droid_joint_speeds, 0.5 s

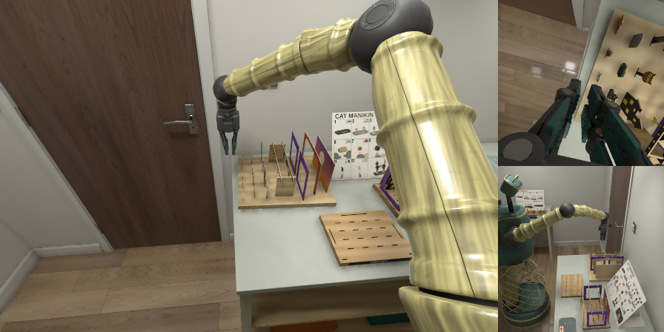R joints 123 12 39 78 -43 -64 44, 873 -59 192, -1 0 -100, -10 -100 0, 13. Torso joints 612. Base. Camera 135 -14 673, 78 -13 -61, -16 -99 0

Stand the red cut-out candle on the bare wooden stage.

[-0.32, -0.03, -0.02, -0.48, -0.01, -0.06, -0.26, 0.88, 0.000, 0.000, 0.000, 0.000]
